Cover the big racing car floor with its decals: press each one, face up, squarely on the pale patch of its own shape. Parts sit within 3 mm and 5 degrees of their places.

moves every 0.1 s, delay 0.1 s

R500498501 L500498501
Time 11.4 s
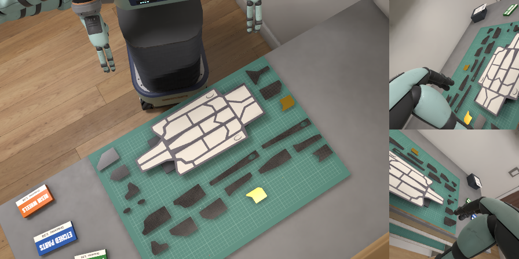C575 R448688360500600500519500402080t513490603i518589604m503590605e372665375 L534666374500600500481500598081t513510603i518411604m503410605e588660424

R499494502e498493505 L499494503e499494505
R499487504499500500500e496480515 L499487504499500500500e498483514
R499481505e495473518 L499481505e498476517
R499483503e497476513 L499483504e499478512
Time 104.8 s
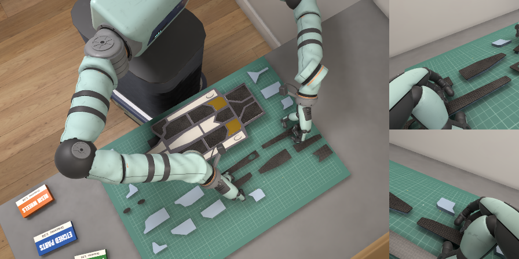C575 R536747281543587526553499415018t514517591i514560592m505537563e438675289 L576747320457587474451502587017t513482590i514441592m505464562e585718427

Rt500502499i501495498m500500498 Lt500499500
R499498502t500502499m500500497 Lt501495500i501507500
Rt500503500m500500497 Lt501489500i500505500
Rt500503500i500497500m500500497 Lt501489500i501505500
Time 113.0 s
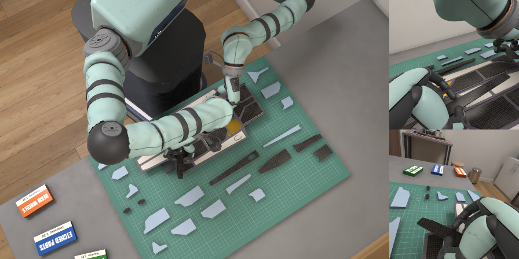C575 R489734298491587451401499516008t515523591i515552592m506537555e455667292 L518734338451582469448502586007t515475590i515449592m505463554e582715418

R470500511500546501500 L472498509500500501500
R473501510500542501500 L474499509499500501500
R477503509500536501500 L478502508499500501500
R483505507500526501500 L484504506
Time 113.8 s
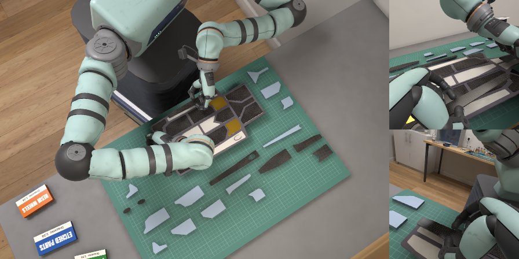C575 R471738304456586475448498586008t515523591i515552592m506537555e437678288 L503737342450580468448502585007t515475590i515449592m505463554e577717411

hold
R499502502500498499500 L499502501501501497500
R499505502500497499500 L499505501501502494500
R499505502 L499505501
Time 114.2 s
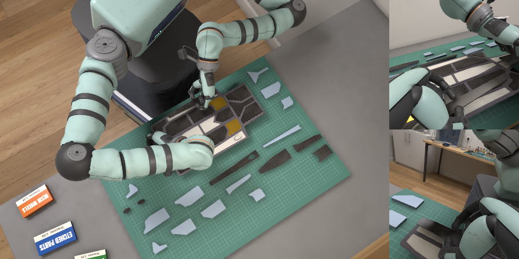C575 R471739305457587475447499585008t515523591i515552592m506537555e437679288 L503738342452582469449503586007t515475590i515449592m505463554e576717410

R500503501500499500500 L499503501
R500501501 L499501501
L499499500t499498499
L498499500501500499500
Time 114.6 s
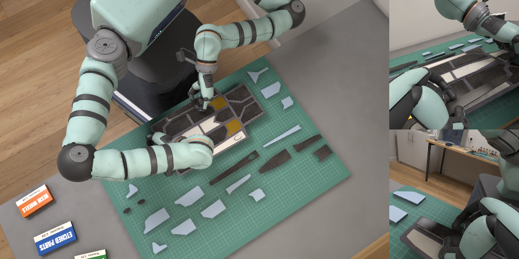C575 R471740305458587474445498584008t515523591i515552592m506537555e438679287 L502740342454583470450504586007t515475590i515449592m505463554e576718409

L497500500501500498500
L498500501501500498500
L499500501501500498500
L500500501
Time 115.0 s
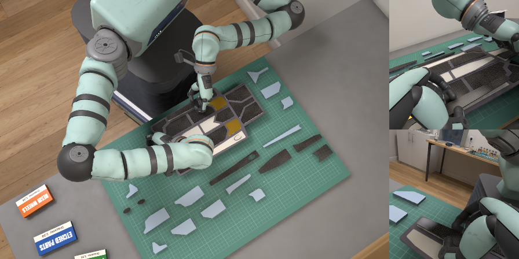C575 R471740304458587474445498584008t515523591i515552592m506537555e438679287 L502740342456585471450503586007t514475590i515449592m505463554e575716408

hold
hold
hold
Rt499501499i500497499 Lt500499499i501503499
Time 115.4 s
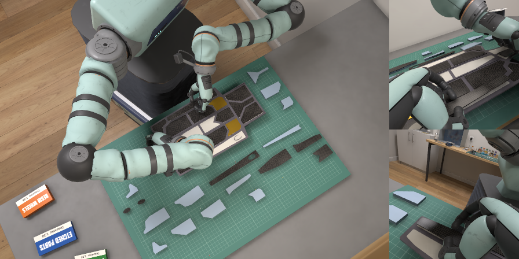C575 R471740304458587474446498584008t515523591i515552592m506537555e438679287 L502741342457585471450504586007t514475590i515449592m505463554e575716408

Rt501500500i500499500 Lt499500500i500501500
Rt500499500i500501500 Lt500501500i500499500
Rt500498500i500502500 Lt500502500i500498500
Rt499497500i500503500 Lt500503500i500497500
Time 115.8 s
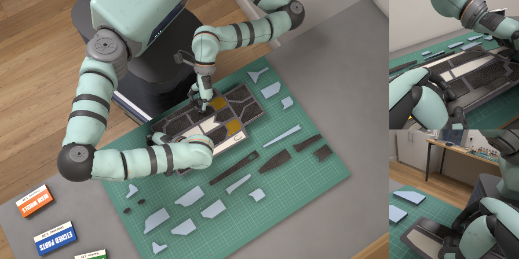C575 R471740304458587474446498584009t515522591i515552592m506537555e438679287 L502741342457585471450504586008t514476590i515448592m505463554e575716408

Rt499495499i499508499m500500503 Lt500504500i499494500m500501503
Rt499498499i499506499m500500505 Lt500502500m500500505
Rm500500505 Lt500501500m500501506
Rm500500504 Lm500500505
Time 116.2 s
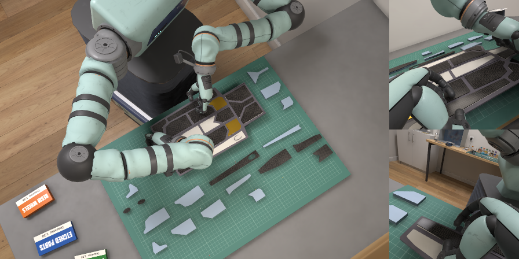C575 R471740304458587474446498584016t514519590i514559592m505536559e438679287 L502741342457585471450504586014t514479590i514442592m505463559e575716408

Rm500500503
R503496497497500498500 L497495506504500502500
R507490489492500494500 L493490513510500505500
R507491489491500494500 L492492514511500506500
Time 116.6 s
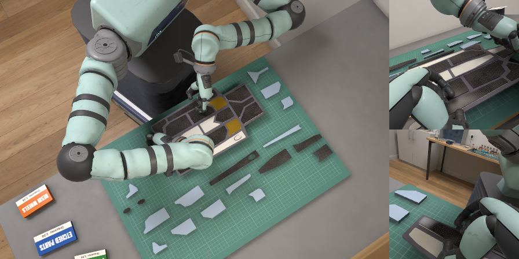C575 R473739302461587470446505584016t514519590i514559591m505536562e437678288 L501739344453586477450496586014t514479590i514442592m505463562e575713407

R504500495495500497500 L495500508
R502507500 L499507503
R501509501 L500509501
R500506501 L500506501
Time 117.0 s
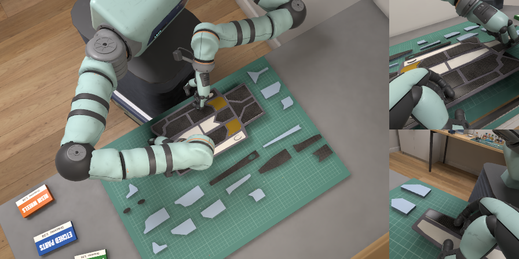C575 R474741300463587466446510584016t514519590i514559591m505536562e438679287 L499741346451585481450490586014t514479590i515443591m505463562e575714407

R499503501
R500497500 L499498501i499499501
R500487500i499503502 L499488501
R498480497 L503481496i499499501
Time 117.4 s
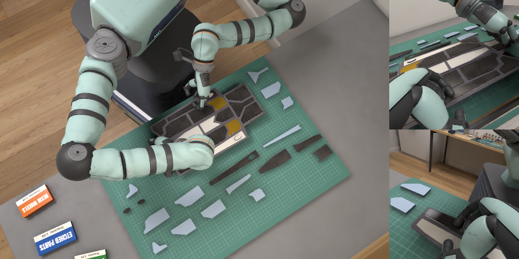C575 R474739300463587466446510583016t514519590i514559591m505536562e437678288 L499739346451585482450490586014t514479590i514442591m505463562e575712406

R496480492500501501500i500500501 L509481488
R495487483501502502500i500499500 L518487474498499499500
R493494472503502502500 L529494457497499498500
R491498464504503502500 L536498446497498497500
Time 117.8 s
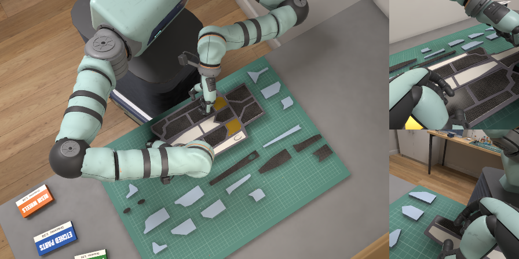C575 R472734292461587469448507585016t514519590i514559592m505536562e434675289 L507734334452586480449492586015t514479590i514441592m505463562e575710406

R490499462503503503500 L538499444497498497500
R490498463503503503500 L537498445496498497500
R490497464503502503500 L538498445495498497500
R491501467503502502500 L535501449496498497500
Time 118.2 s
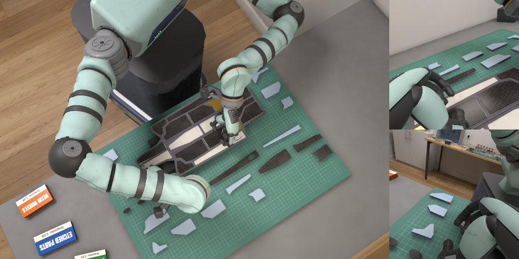C575 R468734275456587477452499588016t514519590i514559592m505536562e436673289 L524734309456586476447497585015t514479590i514441592m505463562e571711401

R493507471502502502500 L530507457497498498500i500501500
R495512479501501502500 L522513469497498498500
R497516489 L512517483
R498514497500500500500 L505514494498499499500
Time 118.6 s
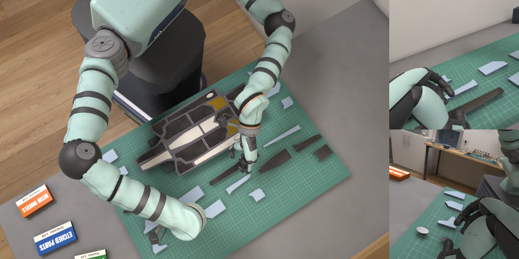C575 R465740265454587481454495589016t514519590i514559592m505536562e441676288 L534739294458587473446501584014t514480590i514442592m505463562e565713396

R499506500 L501506500
hold
hold
hold
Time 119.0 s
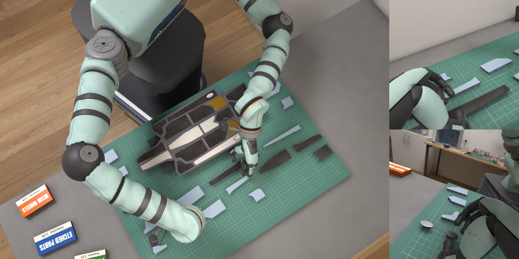C575 R465742265454587481454495589016t514519590i514559592m505536562e441677288 L534741294459587472445502584014t514480590i514442592m505463562e564715396

L500508501
L500515501
L500512501
L500505502
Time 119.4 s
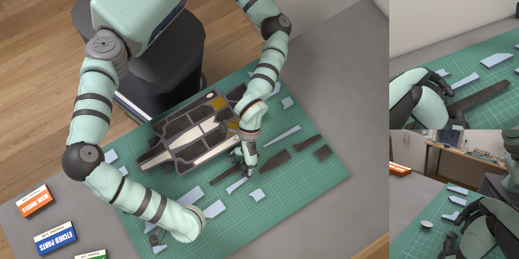C575 R465742265454587481454495589016t514519590i514559592m505536562e441677288 L534746293459587471445502584014t514480590i514442592m505463562e564718396

L499501502
hold
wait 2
Lt501494500i501505500
Lt501490500
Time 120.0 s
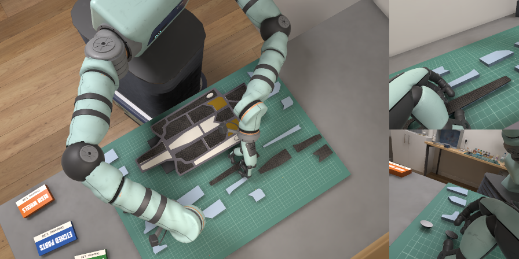C575 R465742265454587481454495589016t514519590i514559592m505536562e441677288 L534747293459587471445502584014t514479590i514442592m505463562e564718396

Lt501496500i501505500
Lt500501500i500505500
Lt500503499i500501499
Lt500500499i500502498m500500498
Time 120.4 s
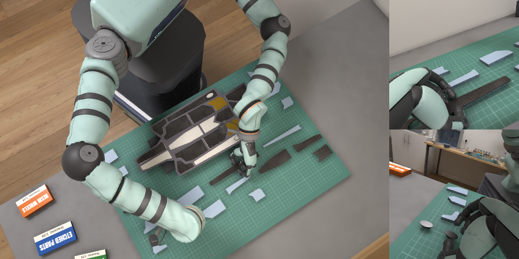C575 R465742265454587481454495589016t514519590i514559592m505536562e441677288 L534747293459587471445502584007t514475591i515448592m505463562e564718396

L500497502t500499499i500502498m500500497
L500494502t501497499i501504499
L500488502t500498499m500500497
L500481502i500502500
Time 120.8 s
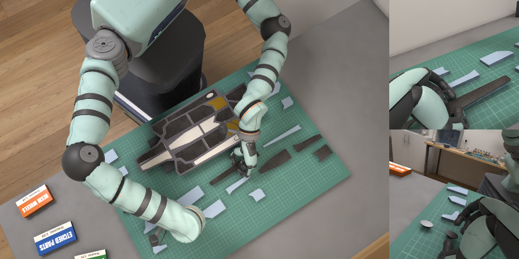C575 R465742265454587481454495589016t514519590i514559592m505536562e441677288 L534746293459587471445502584007t515476590i515449591m506463559e564717396

L496477507499500501500i500502499m500500498
L490475516498501503500
R500498502 L483479525497502504500
L478489533497502506500e515506518
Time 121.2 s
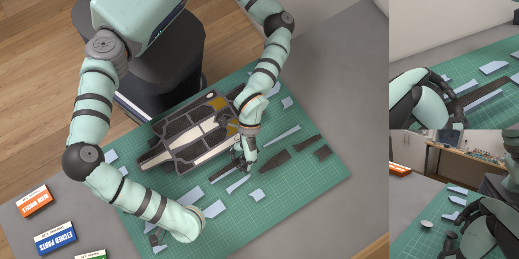C575 R465742265454587481454495589016t514519590i514559592m505536562e441677288 L531736298456585470446502584007t515475590i515448592m506463557e568715399

L480498531497502506500
L487503520498501504500i501504498
L493505509
Lt500498499m500500499
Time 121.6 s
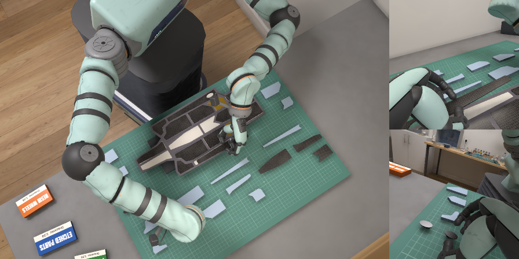C575 R465742265454587481454495589016t514519590i514559592m505536562e441677288 L524736308451581467447502585007t515475590i515448592m506463557e571719404

hold
L500498502i500504499m499500500
Lm500500501
R498502506t500503500i500498500 L500501502
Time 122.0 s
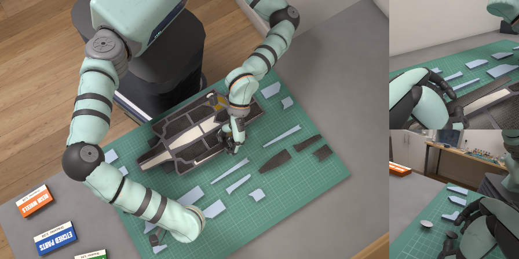C575 R465742265454587481454495589016t514519590i514559592m505536562e441677288 L524737308450581468447502585007t515475590i515448592m505463556e571719405

R495510512i500497499m500500499 L500504502500500499500
R494513512t500502500i500498500m499500500 L499505501
R496508507t501500500i500499500 L499504501
R499503503t500502499i500497499m500500499 L499502501
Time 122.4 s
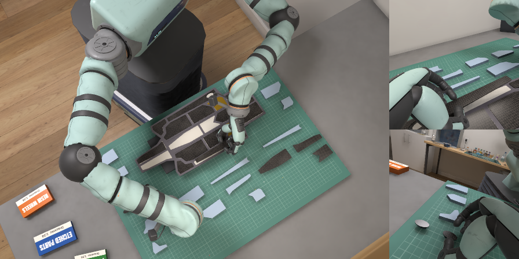C575 R463746269454587481454495589012t514522590i514557591m505536562e438680287 L523739308451581468447502585007t515475590i515448592m506463557e571720405

Rt500501500i500500501m500500501 L499500501
Rt500501500i500498500m501500500 L498500501500500499500
Rt500501501i500500501m500500501 L497499500501500499500
Rt500501500i500498499 L498499500501500498500
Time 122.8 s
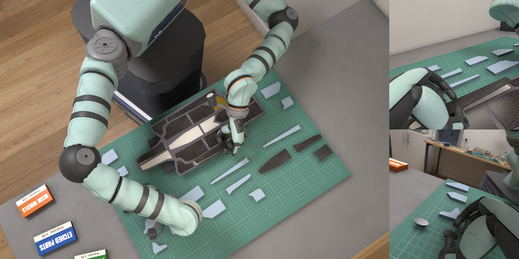C575 R464747269454587481454495589010t514523590i514556592m505536562e438680287 L523740308452582468447502585007t515475590i515448592m506463557e570720404

Ri500500499 L499500501501500497500
Ri500500499 L500500502501500498500
Ri500500501
Ri500500501
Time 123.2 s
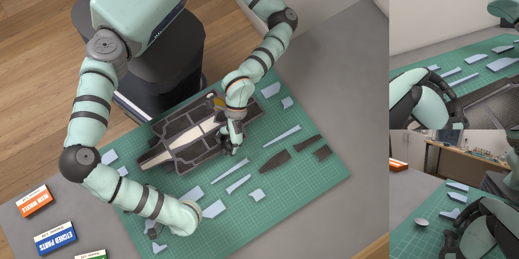C575 R463747269454587481454495589009t514524590i515555591m505536562e438680287 L523741308454583470448502585007t515475590i515448592m506463557e570719403

Lt500499500i501504498
hold
Rt501504501i501495500 Li501502499
Lt500500499i500499500
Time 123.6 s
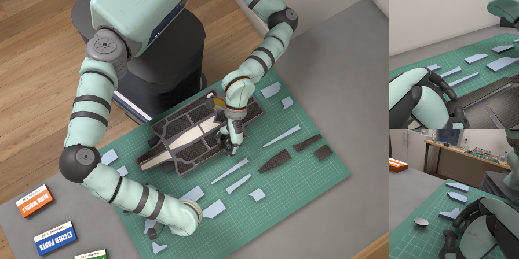C575 R464747269454587481454495589009t514524590i515555592m505536562e438680287 L523740308454583470448502585007t515476591i515449592m506463557e570719403

Rt500504500i500495500 Lt500501499i499498500
Ri500495500 Li499497500
Rt500497500i501495500 Lt499504500i499494500m500500501
Ri501494500 Li499494500m500500503
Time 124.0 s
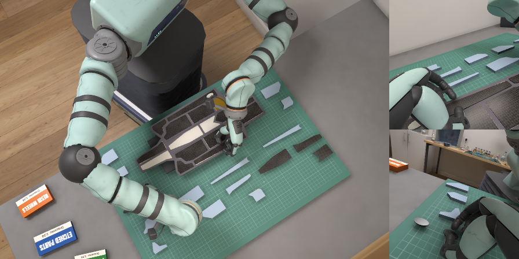C575 R464747269454587481454495589002t515528591i515549592m505536562e438680287 L523740308454583470448502585009t515477590i515447592m506463557e570719403

Rt500497500i501495499 Lm500500504
Rt500502499i500498498 Lm500500504
Rt500505498i500497497m500500498
Rt500506498i500497498m500500497
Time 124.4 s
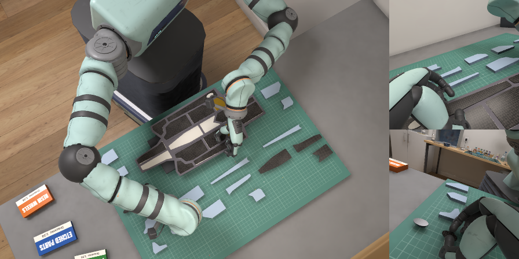C575 R463747269454587481454495589003t515525591i516545592m505536562e438680287 L523740308454583470448502585015t514480590i514441592m506463561e570719403

R499497502 L497495506503500502500
R499495502m500500497 L492489513509500505500
R499489502 L491491514510500505500
R499481502m500500497 L495500508505500503500
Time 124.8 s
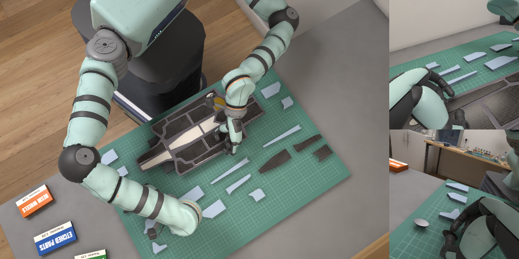C575 R463746269454587481454495589002t514526591i516546592m505536559e438679287 L521738311450583476448493585015t514480590i514441592m506463562e571716403

R500482501500500501500 L499507503
R500490501 L500509501
Rm500500498 L500507501
L500504501
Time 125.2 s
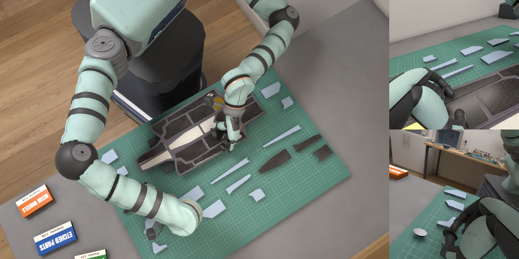C575 R463741269453586481454495589002t514526591i516546592m505536556e438676288 L520741312449583478448490585014t514480590i515442591m506463562e570717403

R500499501 L500498501
L500488501
L500484501
L499489502
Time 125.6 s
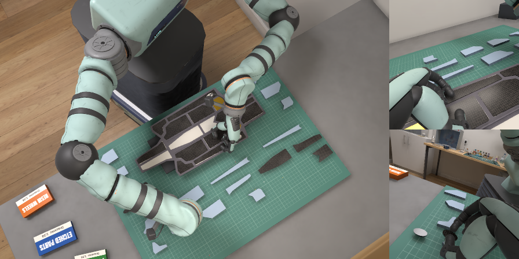C575 R463741269453586481454495589002t514526591i516546592m505536555e438677288 L520738312449583478448490585015t514480590i514441592m506463562e571715402

hold
hold
hold
R504488508 L507493509500499500500
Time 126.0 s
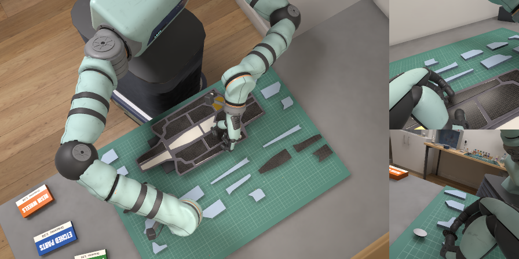C575 R463741269453586481454495589002t514526591i516546592m505536555e438677288 L520737312449583479448490585015t514480590i514441592m506463562e571715402

R510478517t501504498i501497498m500501500 L516489519500497499500
R517480529499499499500 L528490531499496499500
R522488539 L538494541499495499500
R524495542500499500500m500500501 L543494546500494499500
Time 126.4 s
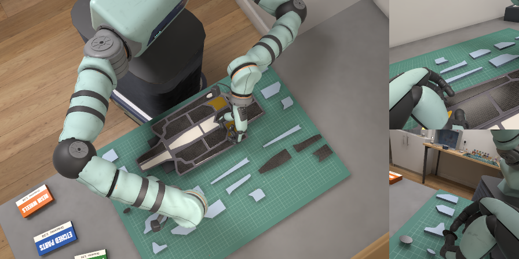C575 R469734278454587479453496588003t515526591i516546592m505537555e438674289 L529734321451583475444491582015t514480590i514441592m506463562e580713415

R525498542t500503499 L543492546500493498500
R525500541i500497499 L543490545500494498500
R525500542500499499500 L543489545500494498500
R525499543 L543489546500494499500
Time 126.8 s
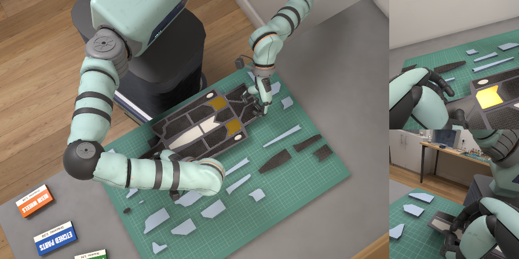C575 R480734295454586478452497588003t515526591i516546592m505537556e445678288 L549731341456584470435493576015t514480590i514441592m506463562e589710438

R525499543 L542490547500494499500
R525499542501500499500 L543490546500494498500
R525500542501499499500 L543489546500494498500
R525500542 L543489546500493498500
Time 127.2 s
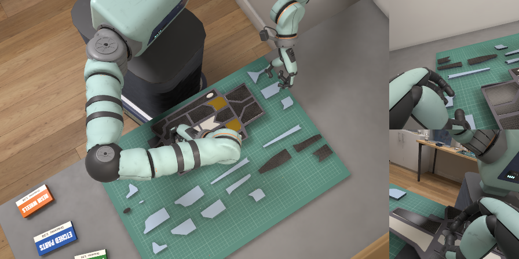C575 R491734313456587477450498587003t514526591i516546592m505537556e458683288 L568726360461585465428496570015t514480590i514441592m506463562e590704465

R525500542500499499500i501497498m500500501 L543489545500493498500
R525500542 L542489545500494499500
R525499542 L542489545500494499500
R525499541501499499500 L542490544501493498500
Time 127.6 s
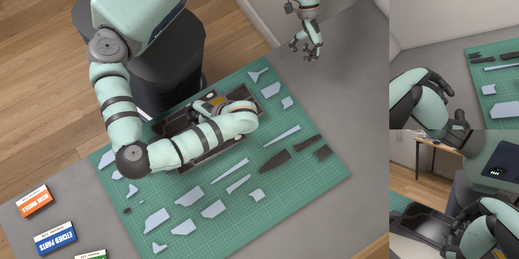C575 R502734331457587476449498586002t514526591i516546592m505537556e474689292 L587722380466585461422498562015t514480590i514441592m506463562e582694489

R524500540 L540490543501494498500
R521502536 L535490538500495498500
R516505529500500499500 L528492530500495498500
R510507518 L517494519
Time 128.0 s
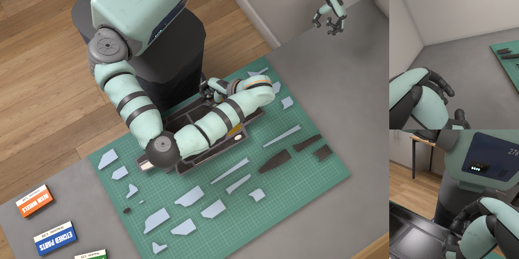C575 R513735348457587475448499585003t514526591i516546592m505537556e488694299 L604719398472586458417500555015t514480590i514441592m506463562e571681500

R504507509 L508496510
R501504503
L499499501500499500500
hold
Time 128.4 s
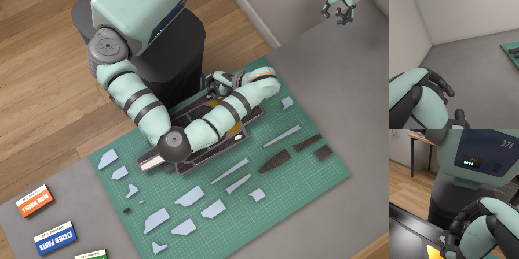C575 R515737351458587475447499585003t514526591i516546592m505537556e490696301 L608718401473586458416500554015t514480590i514441592m506463562e569679501

hold
hold
hold
R498499500 L498498499
R497499499 L497498499
